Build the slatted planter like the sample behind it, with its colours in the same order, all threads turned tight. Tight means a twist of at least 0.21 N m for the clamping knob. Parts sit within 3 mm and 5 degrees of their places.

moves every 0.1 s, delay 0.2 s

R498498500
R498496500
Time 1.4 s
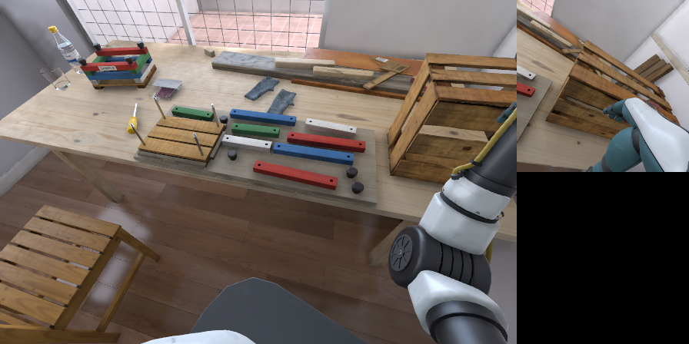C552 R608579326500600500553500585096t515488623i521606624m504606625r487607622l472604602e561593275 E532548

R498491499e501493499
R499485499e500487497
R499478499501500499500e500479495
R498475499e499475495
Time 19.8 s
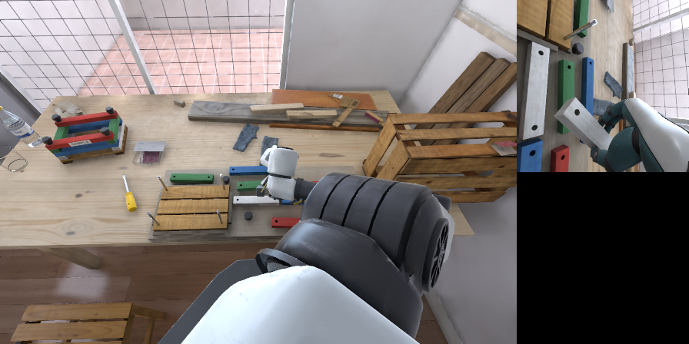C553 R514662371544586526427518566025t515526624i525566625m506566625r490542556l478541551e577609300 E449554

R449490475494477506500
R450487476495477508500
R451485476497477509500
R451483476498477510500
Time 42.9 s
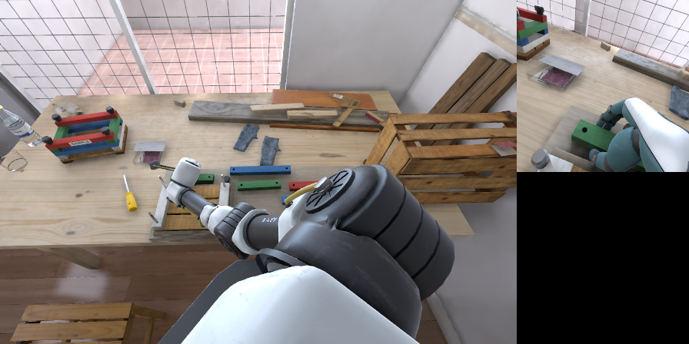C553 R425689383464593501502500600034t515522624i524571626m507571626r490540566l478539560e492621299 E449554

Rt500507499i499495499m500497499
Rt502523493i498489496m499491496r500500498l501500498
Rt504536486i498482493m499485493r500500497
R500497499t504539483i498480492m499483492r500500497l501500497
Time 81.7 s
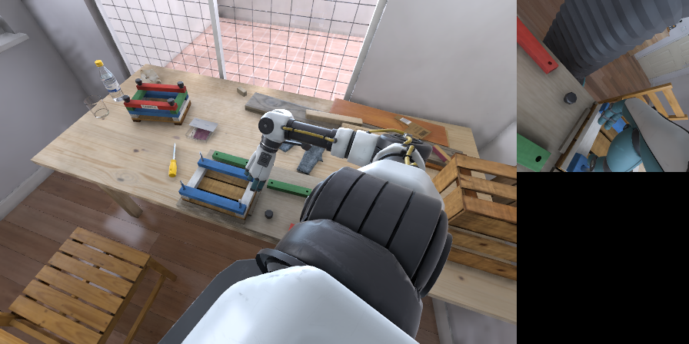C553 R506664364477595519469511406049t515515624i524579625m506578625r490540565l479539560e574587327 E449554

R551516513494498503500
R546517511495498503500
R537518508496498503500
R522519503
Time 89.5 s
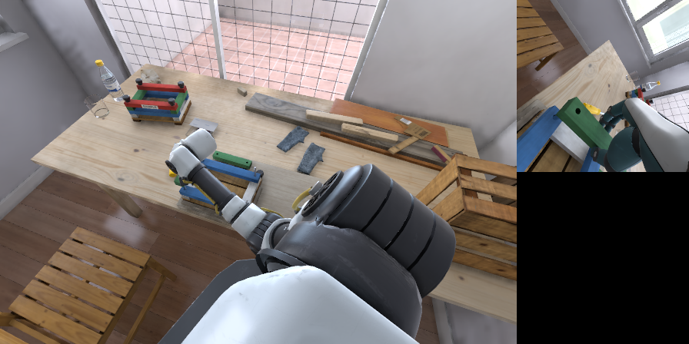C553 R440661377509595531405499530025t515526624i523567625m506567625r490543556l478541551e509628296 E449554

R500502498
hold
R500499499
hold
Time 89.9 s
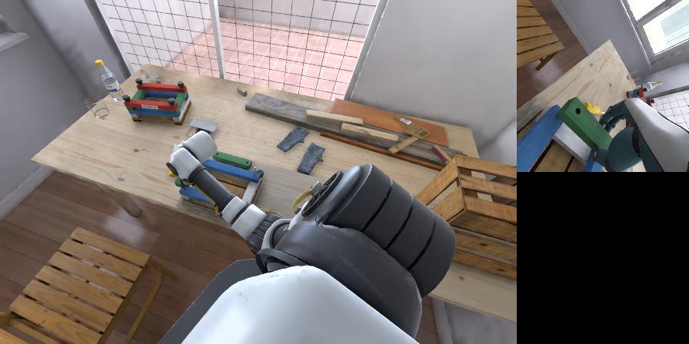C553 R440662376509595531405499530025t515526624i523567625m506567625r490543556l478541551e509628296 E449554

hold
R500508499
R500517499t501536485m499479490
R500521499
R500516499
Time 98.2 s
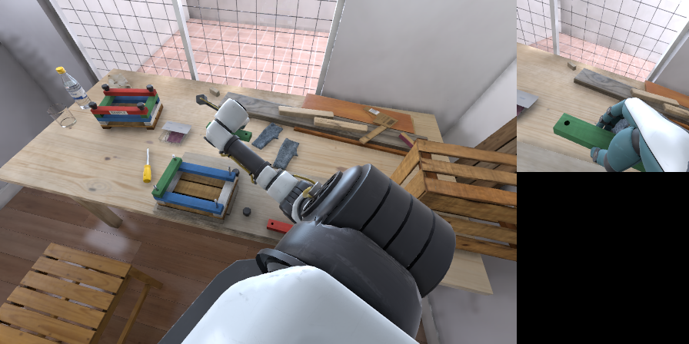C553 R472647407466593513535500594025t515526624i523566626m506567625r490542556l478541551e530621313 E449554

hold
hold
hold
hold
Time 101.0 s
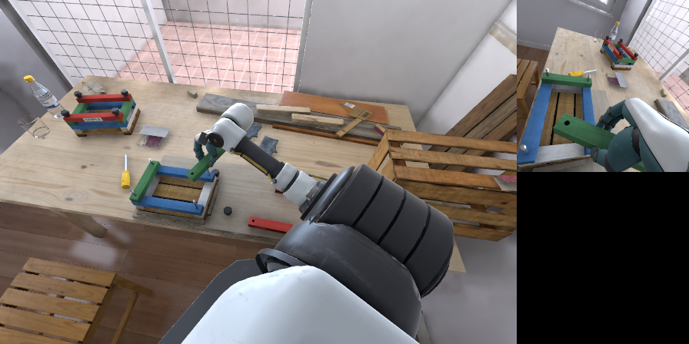C553 R456649369487596476416502555025t515526624i523566626m506567625r490542556l478541551e539620314 E449554

R489506477495476504500t504538484m499482493r500501500l500501499
R492508482496482503500
R495510489498490502500
R498512495
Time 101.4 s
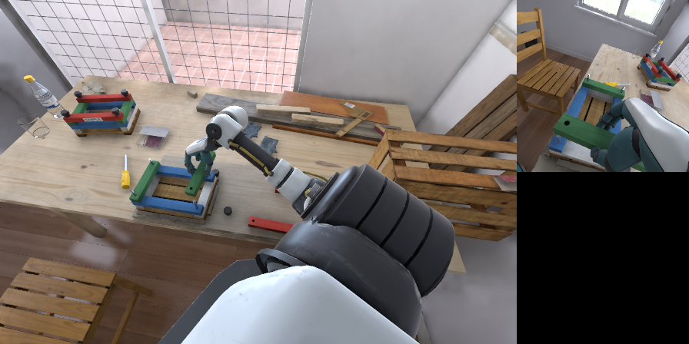C553 R452652359493594466403501523025t515526624i523566626m506567625r490542556l478542551e534620316 E449554

R500508498500499500500
hold
hold
hold
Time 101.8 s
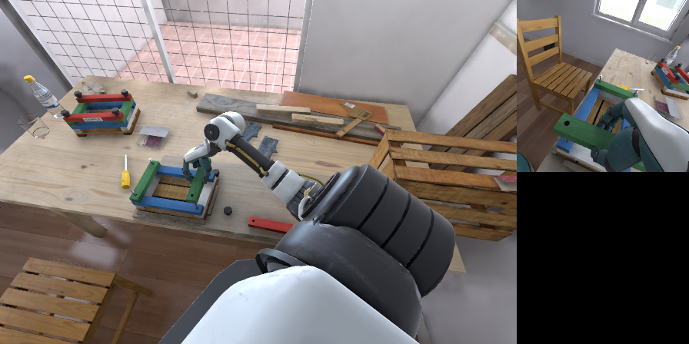C553 R451656357494593465401500516025t514526624i523566626m506567625r490543556l478542551e533621315 E449554

R499499499500501500500
R498501499500503500500
R498503499500503501500
R499504499
R500505499
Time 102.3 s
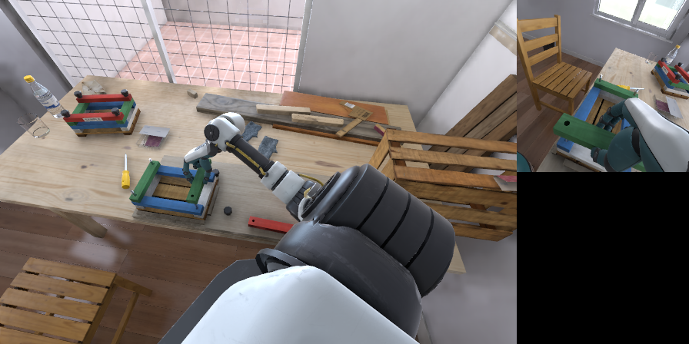C553 R451656357493593465402500519025t514526624i523566626m506567625r490543556l478542551e533621314 E449554

R500505498
R500504498
R500503499
R500503499
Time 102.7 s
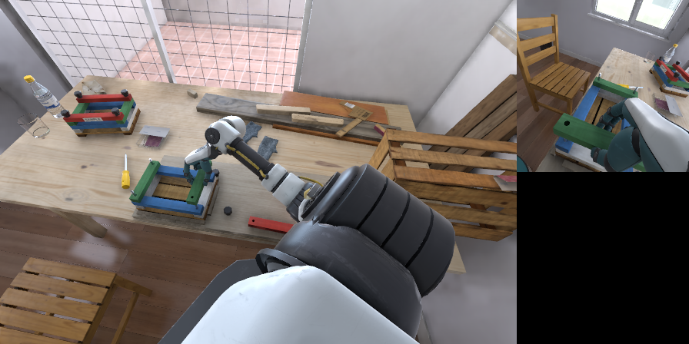C553 R451659357492593465402499519025t514526624i523566626m506567625r490543556l478542551e533622313 E449554

R500504499
R500504499
R500504499
R500503499
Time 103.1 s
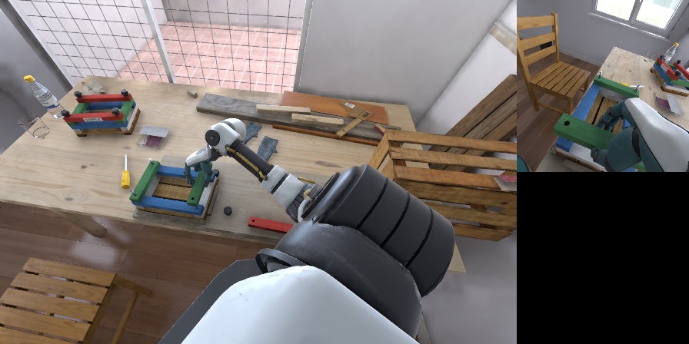C553 R451661357492593465402499519025t514526624i523566626m506567625r490543556l478542551e532622313 E449554

hold
hold
hold
R500508499501500500500
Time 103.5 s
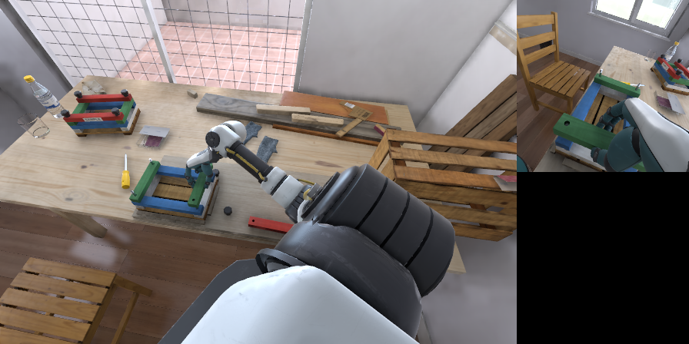C553 R451662357492593465402499519025t514526624i523566626m506567625r490543556l478542551e532622312 E449554

R500518499
R500522499
R499517499
R499509499
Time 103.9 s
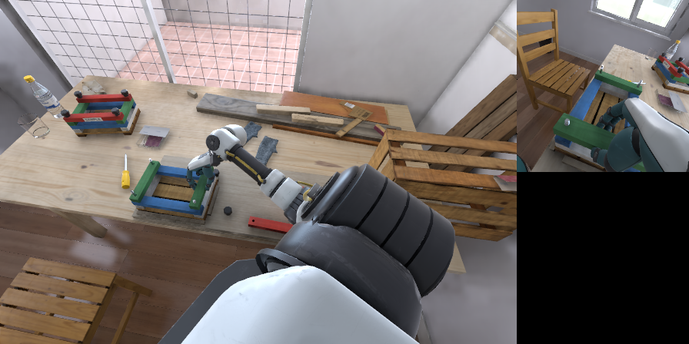C553 R451668357492593465402499519025t514526624i523566626m506567625r490543556l478542551e531623311 E449554

hold
hold
hold
R500499499t502520494i499489497m500491497
Rt501500500i500499500m500499500
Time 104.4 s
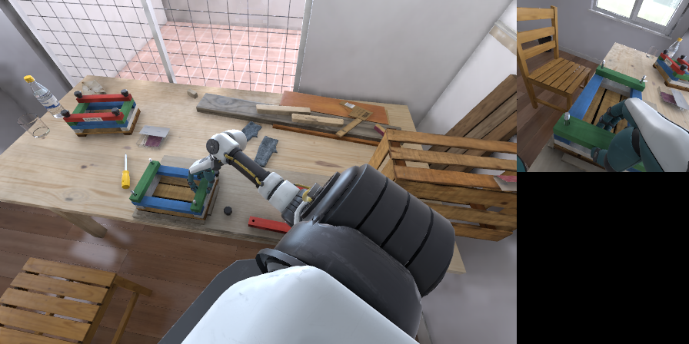C553 R451671358492593465402499519026t514525624i523566626m507567625r490543556l478542551e530623310 E449554

R500498499t500498500i500502500m500502500
R500496499t500497500i500504500m500504500
R500488499t500491499i500510499m500510499r500499502l500499501
R501479498501501500500t500489500i500511500m500511500r500497503l501497503
R506475496503504499500t500494500i500507500m500507500r500498506l500498504
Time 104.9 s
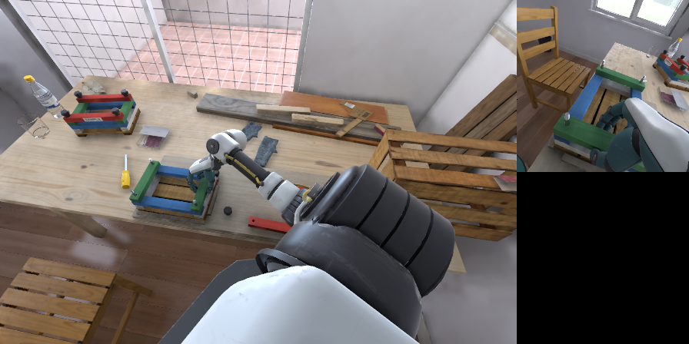C553 R451670358492593465402499519036t515520624i523571626m507572625r490542556l478542551e530623310 E449554

R514478493505508497500r500499504l501499506
R524485488509514496500t500501500r500500503
R532492484512520496500r500500502l501499504
R536496481513523497500r500500502l500500502
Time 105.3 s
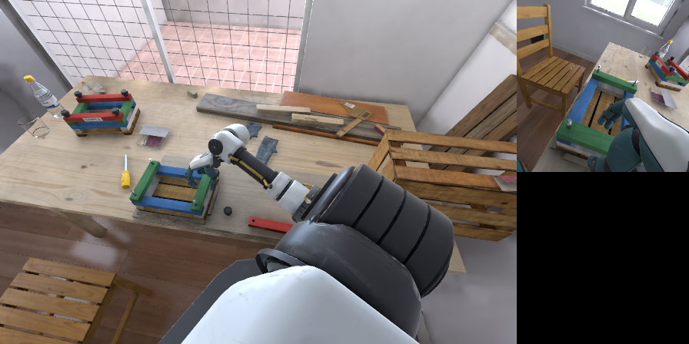C553 R456662356492596473404500529049t515514624i523578626m507579625r490540562l478540557e540624307 E449554

R537497481514524499500r500500502
R537497481514524500500r500500502l500500501
R537498482514524500500r500500502
R537499482513525501500
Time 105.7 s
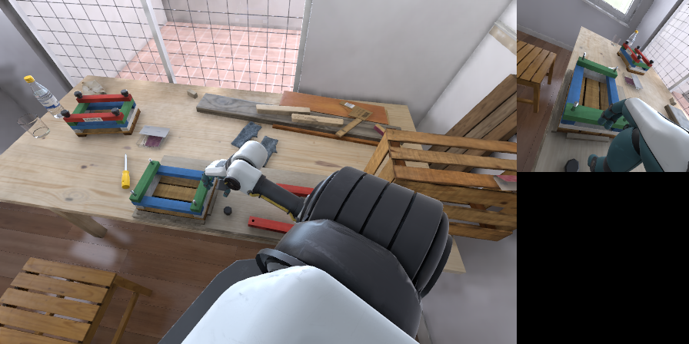C553 R470661350488599494419494558049t514515624i523578626m507579625r490540565l478539559e558624290 E449554

R538499482513525503500
R539501482512526504500
R540503482509526506500
R542507482504526508500
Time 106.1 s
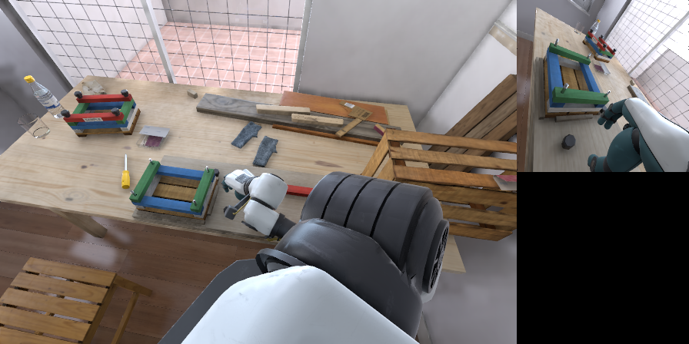C553 R485660344486598515443479580049t514515624i523578626m507579625r490540566l478539560e567622266 E449554

R543510482499526509500
R544513483494526510500
R543515485490525511500
R542516485487524511500
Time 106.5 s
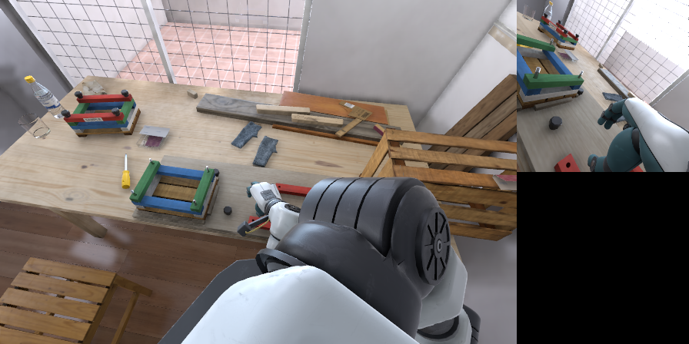C553 R502664338481596522477474594049t514515624i523578626m507579625r490540566l478539560e578612254 E449554

R541517486485524511500
R536518487485522509500
R530519489487518507500
R517519493492511504500
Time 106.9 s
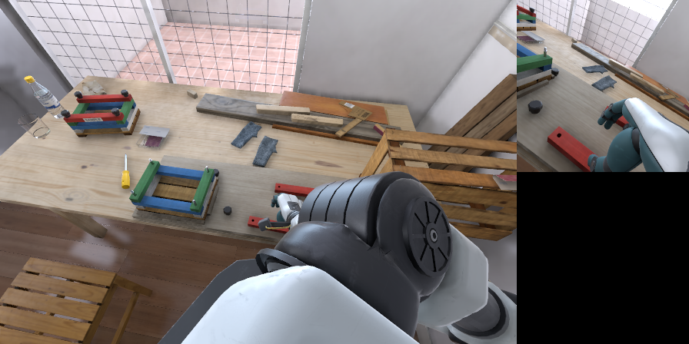C553 R519671332472595511511492599049t514515624i523578626m507579625r490540566l478539560e590600257 E449554

R506518497
R499511499
hold
hold
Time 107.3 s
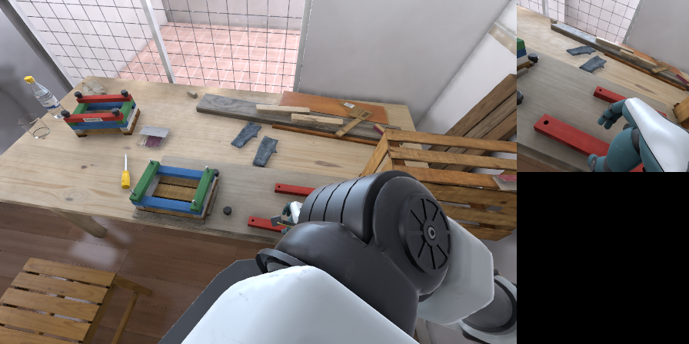C553 R523678330470595507521499598049t514515624i523578626m507579625r490540566l478539560e590600257 E449554

R499499500
hold
R499503500t501503500i500498500m500498500
R499510501t501513499i500493499m499494499r500500498l501500498
R499517501499501500500t501505500i500497500m500498500r501500500l501500500
R499520500t501513498i500493499m500493498r500500498l500500498
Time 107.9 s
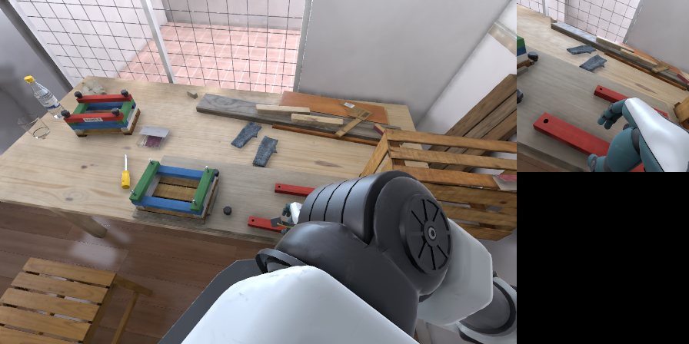C553 R523679330470595507520499598046t515516624i523577626m507578625r490540566l478539560e589601257 E449554

R499518500t500496500i500501500m500500501r500500501l500500501
R499515500m500501500
R498510500
Rt499497501m500501500
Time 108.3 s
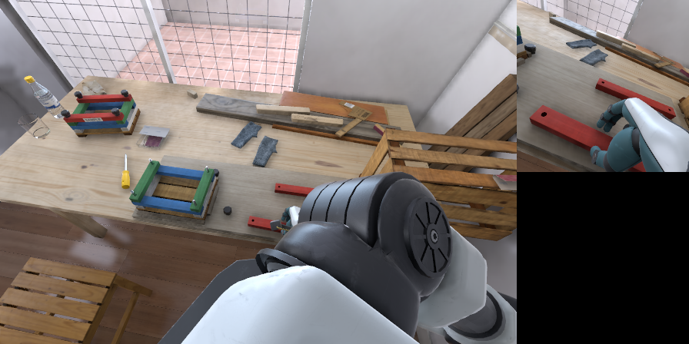C553 R524686330470595506521500598034t516524623i523572625m506573625r490540565l479539559e586605255 E449554

hold
hold
hold
R499499500
hold
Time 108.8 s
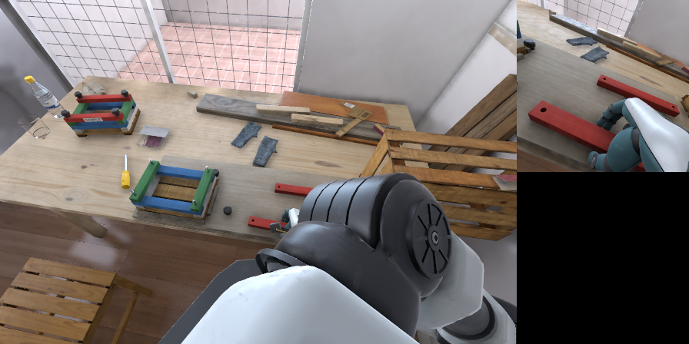C553 R523689330470595506521500598041t515519625i523574625m506575625r490540566l479539560e585605255 E449554

R498499501
R498499501
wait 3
Rt500506500i500496500m500495500
hold
Rt500506500i500496500m500495500
Rt500505500i500496500m500495500
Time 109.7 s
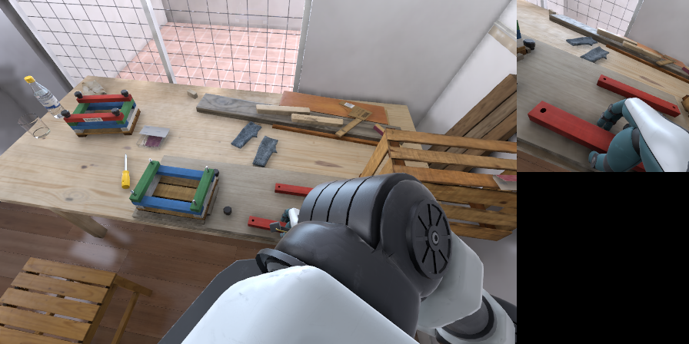C553 R523689330470595506521500598036t515521625i523572625m506572625r490540566l479539560e585606255 E449554

Rt500505500i500496500m500495500
Rt500500499i500499500m500500499
Rt501515496i499495499m500494498r500500499l500500499
Rt503530490i499488497m499487495r500500497l500500497
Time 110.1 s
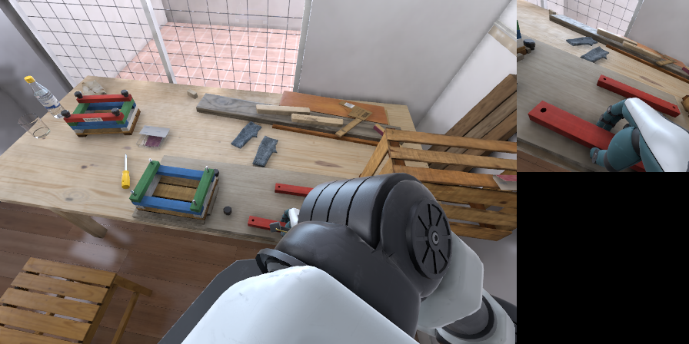C553 R523689330470595506521500598029t515524625i524569625m506569626r490540566l479539560e585606255 E449554

Rt505539483i498482494m499481492l501500497
Rt504537484i498481494r500500497
R499493500t504537484i498480494m499480492r500500497l501501498
R498484500l501500498
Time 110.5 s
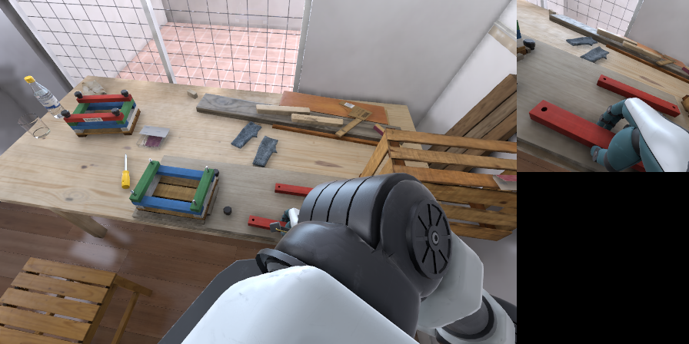C553 R523689330470595506521500598026t515528624i524569625m506569625r490540563l479539557e585606255 E449554

R495473503r500500497l500500498
R490465507l500500498
R480464516r500501497l500500498
R468469526
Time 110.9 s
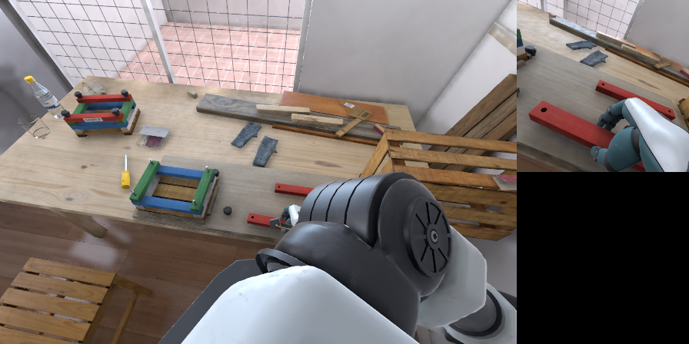C553 R522680332470595506521500598026t515527624i524568625m506568625r490540559l479539554e588602258 E449554

R460474533i497481493l500501498
R457475535500499499500
R457475535r499501499
R457475535
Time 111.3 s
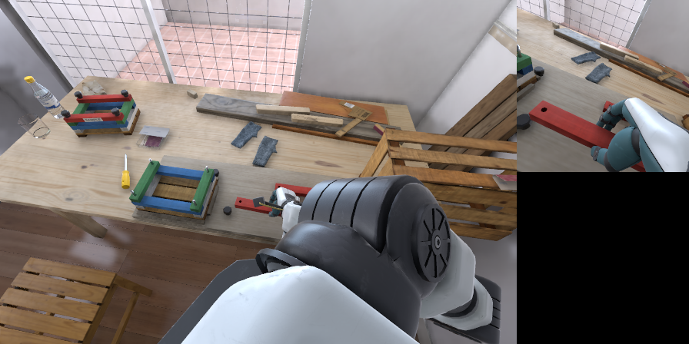C553 R509669343470595506521500598025t515527624i523568625m506568625r491541557l479540552e581612266 E449554

R457475535r499501499l500501499
R458476534
R457477533
R455478533
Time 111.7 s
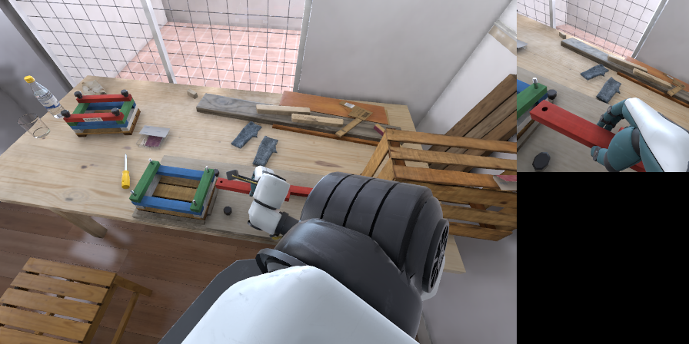C553 R492660357470595506520501598025t515527624i523568625m506568625r490542556l478541551e563624278 E449554

R451481530501499500500
R449485527
R446489523
R445493518
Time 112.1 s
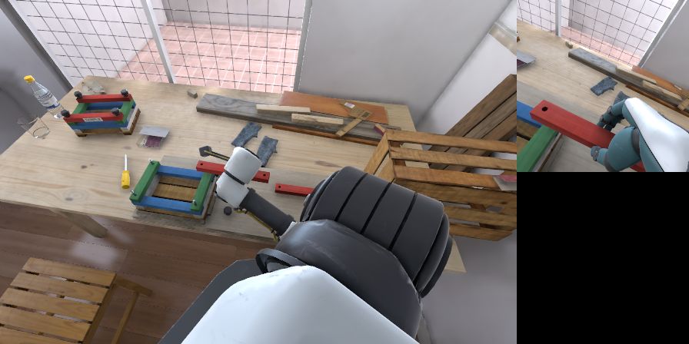C553 R474653369470595506519500598025t515527624i523568625m506568625r490542556l478541551e538631286 E449554

R443496515500499500500
R442498514
R443498514
R443498513501499501500
